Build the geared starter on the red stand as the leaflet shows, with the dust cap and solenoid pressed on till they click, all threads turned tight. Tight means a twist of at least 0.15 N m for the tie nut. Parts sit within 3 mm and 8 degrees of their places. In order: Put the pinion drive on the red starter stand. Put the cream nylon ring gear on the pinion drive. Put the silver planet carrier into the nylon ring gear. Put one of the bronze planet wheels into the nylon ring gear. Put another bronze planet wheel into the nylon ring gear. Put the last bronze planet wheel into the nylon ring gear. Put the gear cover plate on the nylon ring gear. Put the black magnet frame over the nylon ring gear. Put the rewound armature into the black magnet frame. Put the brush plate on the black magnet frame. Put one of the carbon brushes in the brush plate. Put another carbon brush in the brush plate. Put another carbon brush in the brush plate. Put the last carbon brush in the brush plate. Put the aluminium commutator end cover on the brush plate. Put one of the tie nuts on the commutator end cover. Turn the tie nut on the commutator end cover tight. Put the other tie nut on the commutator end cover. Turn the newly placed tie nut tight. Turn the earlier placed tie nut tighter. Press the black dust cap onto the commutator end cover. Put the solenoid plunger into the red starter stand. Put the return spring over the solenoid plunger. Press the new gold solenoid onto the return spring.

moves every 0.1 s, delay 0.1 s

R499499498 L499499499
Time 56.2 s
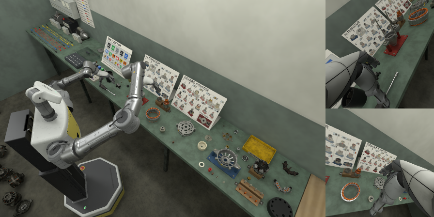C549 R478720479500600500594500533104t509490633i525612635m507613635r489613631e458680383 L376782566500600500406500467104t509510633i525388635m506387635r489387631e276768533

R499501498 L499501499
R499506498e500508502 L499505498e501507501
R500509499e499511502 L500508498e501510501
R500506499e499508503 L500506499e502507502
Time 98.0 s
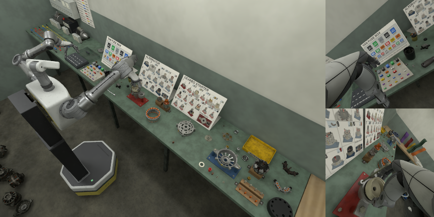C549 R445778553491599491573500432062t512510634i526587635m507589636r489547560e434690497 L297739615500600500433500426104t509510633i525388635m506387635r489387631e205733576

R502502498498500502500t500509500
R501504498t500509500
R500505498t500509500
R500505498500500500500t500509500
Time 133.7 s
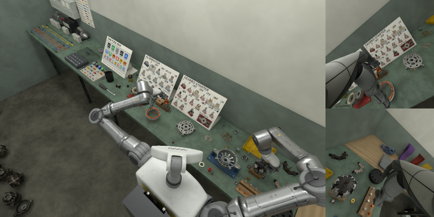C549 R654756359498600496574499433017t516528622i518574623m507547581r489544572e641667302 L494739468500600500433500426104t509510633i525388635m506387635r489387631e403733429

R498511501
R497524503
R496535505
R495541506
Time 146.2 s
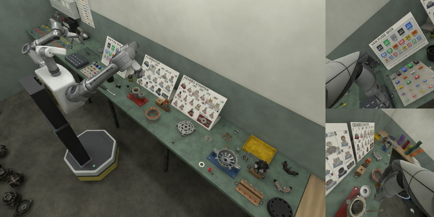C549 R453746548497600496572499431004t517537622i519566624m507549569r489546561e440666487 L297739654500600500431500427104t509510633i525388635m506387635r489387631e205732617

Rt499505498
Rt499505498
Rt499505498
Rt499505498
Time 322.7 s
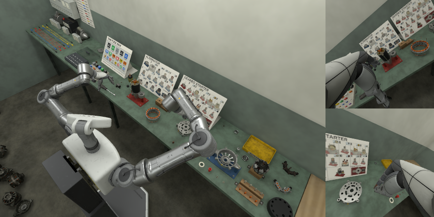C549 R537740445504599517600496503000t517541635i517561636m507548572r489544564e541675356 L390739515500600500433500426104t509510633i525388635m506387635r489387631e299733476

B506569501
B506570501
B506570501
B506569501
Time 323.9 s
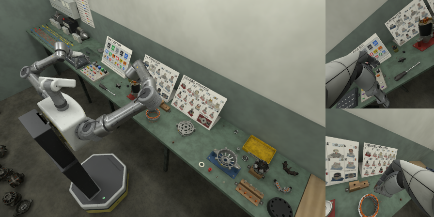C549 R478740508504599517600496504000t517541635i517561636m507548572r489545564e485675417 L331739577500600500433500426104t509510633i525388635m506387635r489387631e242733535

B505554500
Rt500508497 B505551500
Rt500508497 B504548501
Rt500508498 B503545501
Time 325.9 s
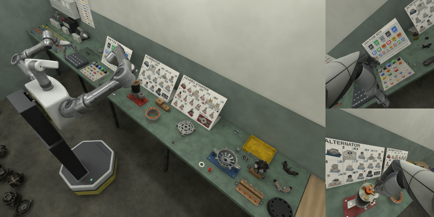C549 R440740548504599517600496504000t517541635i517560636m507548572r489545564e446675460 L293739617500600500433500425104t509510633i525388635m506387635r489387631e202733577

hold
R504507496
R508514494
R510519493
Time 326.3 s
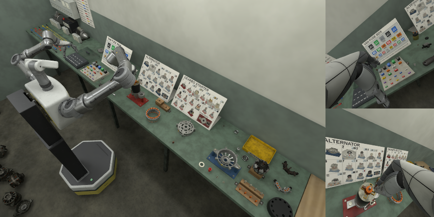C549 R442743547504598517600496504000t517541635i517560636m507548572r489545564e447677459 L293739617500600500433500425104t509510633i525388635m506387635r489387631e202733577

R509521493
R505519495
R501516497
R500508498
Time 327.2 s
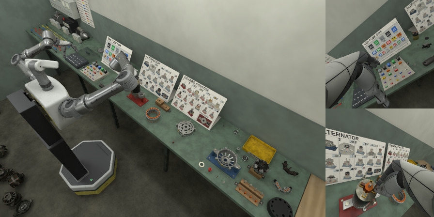C549 R445753546504598517600496504000t517541635i517560636m507548572r489545564e449681458 L293739617500600500433500425104t509510633i525388635m506387635r489387631e202733577

R500504497502500500500
R500504497
R500503499501500500500
R500503500t500508498
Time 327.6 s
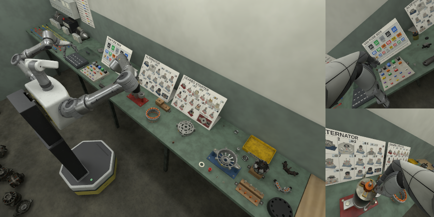C549 R445754545503598519600496504000t517541635i517560636m507548572r489545564e450682458 L293739617500600500433500425104t509510633i525388635m506387635r489387631e202733577

R500503500t500508498
R500503499t500508498
R500504499t500508497
R500504499t500508497
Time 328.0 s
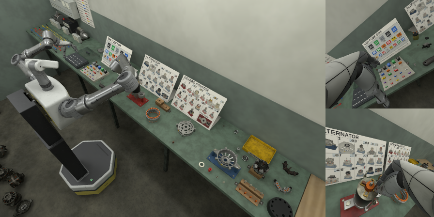C549 R445756546503598519600496504000t517541635i517561636m507548572r489545564e450683459 L293739617500600500433500425104t509510633i525388635m506387635r489387631e202733577

R500504498t500508497i501492497
R500504498t500507498
R500503498t500508498
Rt500508498i501493498
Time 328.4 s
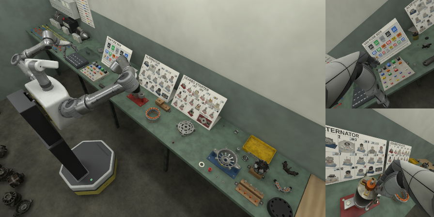C549 R445758546503598519600496504000t517540635i517560636m507548572r489545564e450684459 L293739617500600500433500425104t509510633i525388635m506387635r489387631e202733577

R500500499
hold
hold
R500499498
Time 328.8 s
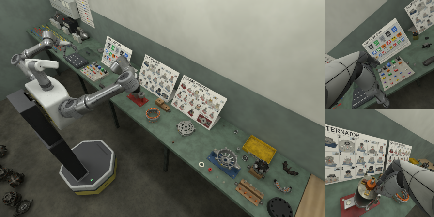C549 R444759546503598519600496504000t517541635i517560636m507548572r489545564e450684459 L293739617500600500433500425104t509510633i525388635m506387635r489387631e202733577

Rt500506498i501494498
Rt500502499i500498499
Rt500499500i500501500
hold
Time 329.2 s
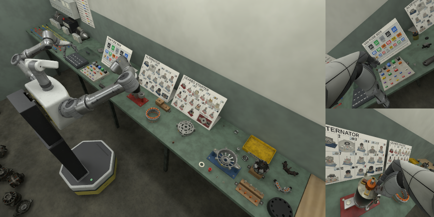C549 R444759546503598519600496504000t517540635i517561636m507548572r489545564e450684459 L293739617500600500433500425104t509510633i525388635m506387635r489387631e202733577

Rt500499500i500501500
Ri500501500
Rt500497500i500503500
Rt499496500i499505500m500500502r500499502
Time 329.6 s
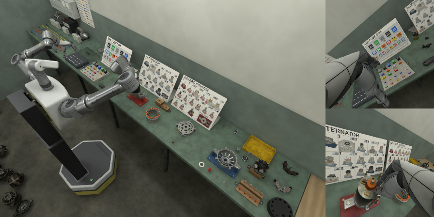C549 R444759546503598519600496504000t516538635i517562636m507548572r489545564e450684459 L293739617500600500433500425104t509510633i525388635m506387635r489387631e202733577

Rt499497500i499503500m500501503r500499505
Rt500499500m500501504r500499505
Rt500500499m500500502r500499504
Rm500500502r500499503
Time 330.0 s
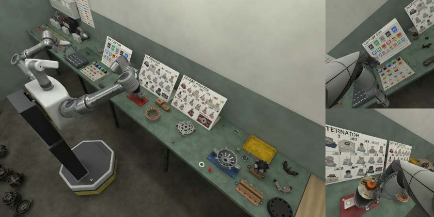C549 R445759546503598519600496504005t516536635i517566636m507548576r489544569e451684459 L293739617500600500433500425104t509510633i525388635m506387635r489387631e202733577

Rm500500502
Rm500500502r500500501
Rm500500502
hold
Rm500499501
R500497498t500498501m500499501
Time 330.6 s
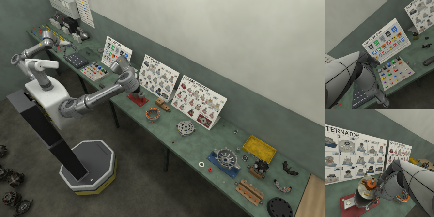C549 R445759546503598519600496504004t516537634i517566636m507548579r489543571e451684459 L293739617500600500433500425104t509510633i525388635m506387635r489387631e202733577

R500486498
R501474497
R505466491500502500500t500501500
R511466482499505500500t500500499
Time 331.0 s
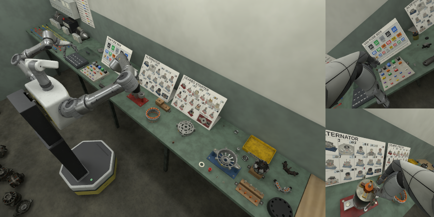C549 R445751545503598519600496503005t516535635i517566636m507547580r489543571e450682457 L293739617500600500433500425104t509510633i525388635m506387635r489387631e202733577

R519483470499509500500t500497500i500504500e500492477
R526501461498512500500i500504499e503499474
R529511458498513500500
R529514458498513500500
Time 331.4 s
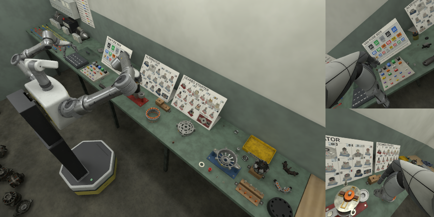C549 R454746532506598517599496489009t516533634i517568635m507547580r489543571e450678446 L293739617500600500433500425104t509510633i525388635m506387635r489387631e202733577

R529514458497514500500
R528514458497514500500
R528514458497513500500
R528514457498513500500e501507475
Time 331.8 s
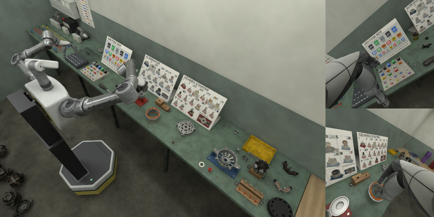C549 R467753513509599512595496469010t516532635i517569635m507547580r489543571e452683434 L293739617500600500433500425104t509510633i525388635m506387635r489387631e202733577

R528513457498513500500
R528513458497513500500
R529514458497513500500
R529514459498513500500
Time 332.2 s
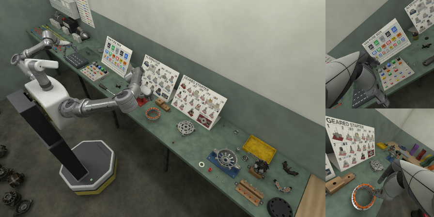C549 R481760492510599506586495449010t516532635i517569635m507547580r489543571e452688419 L294739617500600500433500425104t509510633i525388635m506387635r489387631e202733577

R528514458498514501500
R528513458498514501500
R528513458498513501500
R528514459498513500500e497504486
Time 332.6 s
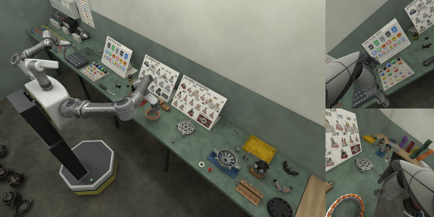C549 R492765476509600502575495434010t516532635i517569635m507547580r489543571e452691412 L294739617500600500433500425104t509510633i525388635m506387635r489387631e202733577

R528514458498513500500
R528513459498513501500
R528513458498513501500
R528513459499513501500
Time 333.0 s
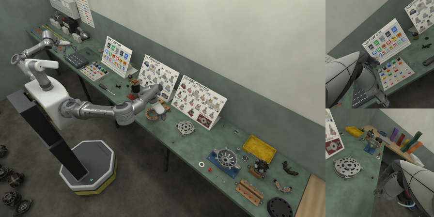C549 R506772455507600497559494419010t516532635i517569635m507547580r489543571e450695405 L294739617500600500433500425104t509510633i525388635m506387635r489387631e202733577

R528515459499513501500
R527517460498512501500
R525524464498511500500
R521532469499510500500
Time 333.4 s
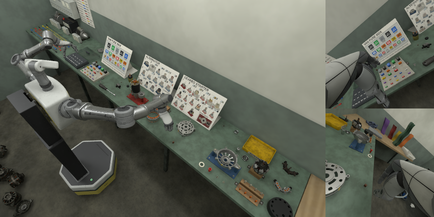C549 R518781438503600494543494410010t516532635i517569635m507547580r489543571e452699404 L294739617500600500433500425104t509510633i525388635m506387635r489387631e202733577

R515538477500507500500
R510541485500504500500e509516515
R504536492500502499500
R500527498500501499500
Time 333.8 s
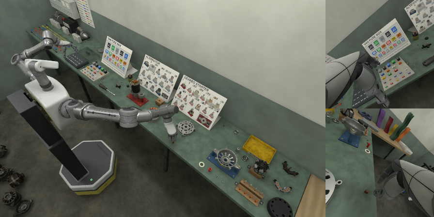C549 R523797430502600494535494407010t516532635i517569635m507547580r489543571e455705408 L294739617500600500433500425104t509510633i525388635m506387635r489387631e202733577

R498515500
hold
R499499500
hold
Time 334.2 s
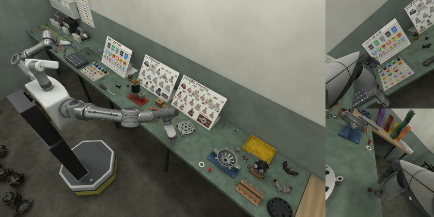C549 R523802430502600494535493407010t516532635i517569635m507547580r489543571e456708411 L294739617500600500433500425104t509510633i525388635m506387635r489387631e202733577

hold
hold
R499499501
R498498502
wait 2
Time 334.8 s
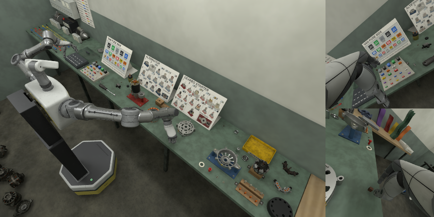C549 R523802431502600494535493407010t516532635i517569635m507547580r489543571e456708411 L294739617500600500433500425104t509510633i525388635m506387635r489387631e202733577

hold
R503507501500501500500
R506514502
R504515502499501500500
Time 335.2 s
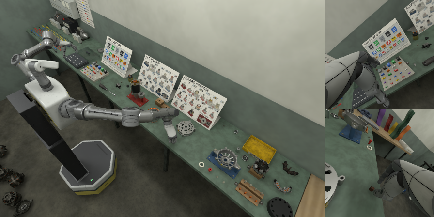C549 R525805432502600494534493406010t516532635i517569635m507547580r489543571e457710414 L294739617500600500433500425104t509510633i525388635m506387635r489387631e202733577

R501513501
R499507499
hold
hold
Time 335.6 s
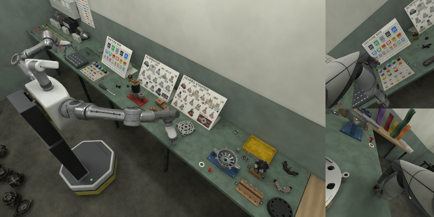C549 R525809432502600493533492406010t516532635i517569635m507547580r489543571e458713415 L294739617500600500433500425104t509510633i525388635m506387635r489387631e202733577

Rt501503500
Rt501506500i500497501
Rt501506500
Rt501505500i500495500
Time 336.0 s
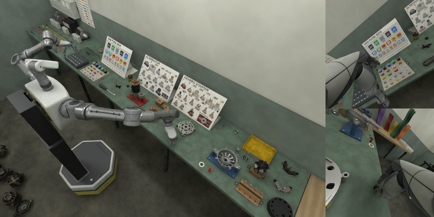C549 R525809432502600493533492406005t516536635i517568636m507547580r489543571e458713415 L294739617500600500433500425104t509510633i525388635m506387635r489387631e202733577

Rt501505500i501493500
Rt501505500i501493500
Rt501505500i501494500
Rt500503498i500496498
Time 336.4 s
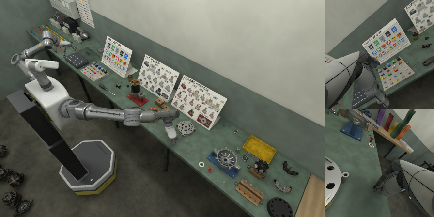C549 R525809432502600493534492406000t517541635i517562637m507547580r489543571e458713415 L294739617500600500433500425104t509510633i525388635m506387635r489387631e202733577

Rt501506497i501493497m500500497r500501497
Rt501507497r500500497
Rt501508498i501493498m500500496r500500497
Rt501507498m500500497r500500497
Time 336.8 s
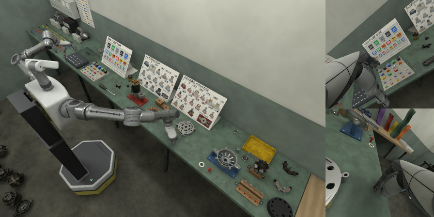C549 R525809432502600493534492406000t517541634i517561636m507547577r489544568e458713415 L294739617500600500433500425104t509510633i525388635m506387635r489387631e202733577

Rm500500497r500500497
Rt501507498m500500497r500501497
hold
R499497500
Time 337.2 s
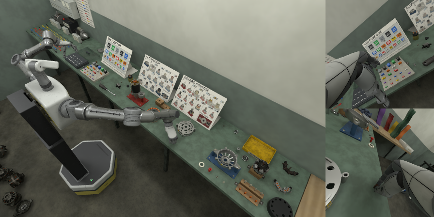C549 R525809432502600493534492406000t517541634i517561636m507547573r489544565e458713415 L294739617500600500433500425104t509510633i525388635m506387635r489387631e202733577

R499486500
R499473500
R497462503501501500500
R494455507501502500500
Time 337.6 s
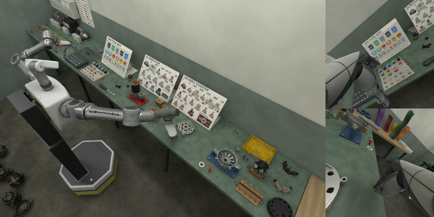C549 R525799433502600493533493406000t517541634i517561636m507547573r489545564e456708412 L294739617500600500433500425104t509510633i525388635m506387635r489387631e202733577

R492453512500503500500
R489455518499504500500
R487458523500505501500e498483509
R485460527500506501500
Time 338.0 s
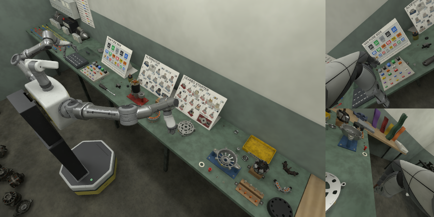C549 R521781439503600494529493404000t517541634i517561636m507547573r489545564e454702410 L294739617500600500433500425104t509510633i525388635m506387635r489387631e202733577

R483462529500506500500
R482463530500507500500
R482463530500507501500
R482464530500506501500
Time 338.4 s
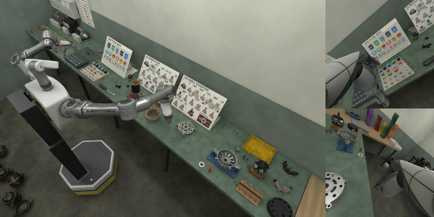C549 R514765451502600494519494402000t517541634i517561636m507547573r489545564e454695415 L294739617500600500433500425104t509510633i525388635m506387635r489387631e202733577

R483464530500506501500e500484525
R483464531500507501500e497478530
R484466528500506500500e495477529
R486470524500505500500e495481525
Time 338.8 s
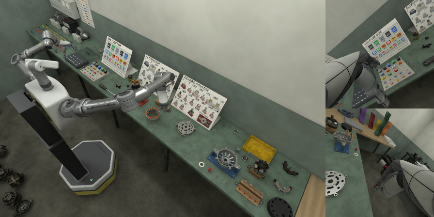C549 R507749465501600494510494401000t517541634i517561636m507547573r489545564e453688424 L294739617500600500433500425104t509510633i525388635m506387635r489387631e202732577

R489477518500504501500e495485521
R492484512500503501500
R496491506500502500500
R498497501
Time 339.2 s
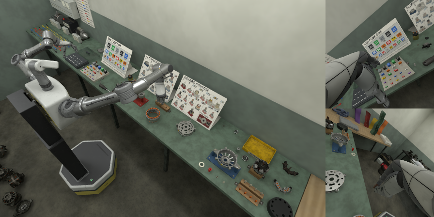C549 R503740473501600494504494400000t517541634i517561636m507547573r489545564e451681433 L294739617500600500433500425104t509510633i525388635m506387635r489387631e202733577

hold
hold
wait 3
R500499498
hold
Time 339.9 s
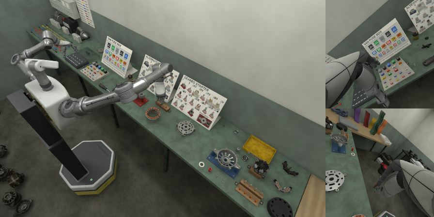C549 R503740473501600494504494400000t517541634i517561636m507547573r489545564e451681433 L294739617500600500433500425104t509510633i525388635m506387635r489387631e202733577

hold
hold
R499500499 B500502500
B501509500
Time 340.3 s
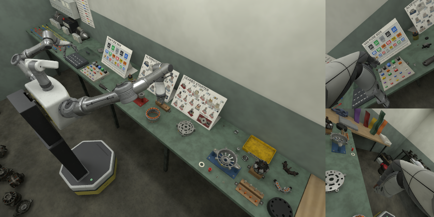C549 R503740472501600494504494400000t517541634i517561636m507547573r489545564e451681433 L294739617500600500433500425104t509510633i525388635m506387635r489387631e202733577

B503518500
B505527500
B506536500
B507544500
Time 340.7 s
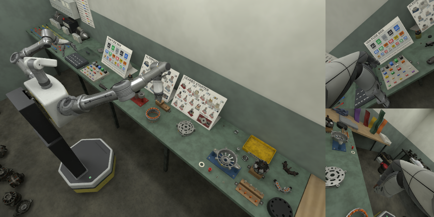C549 R496741481500600494504494400000t517541634i517561636m507547573r489545564e444681442 L287738626500600500433500425104t509510633i525388635m506387635r489387631e195733586

B508550499
B509556499
B510561500
B510565500
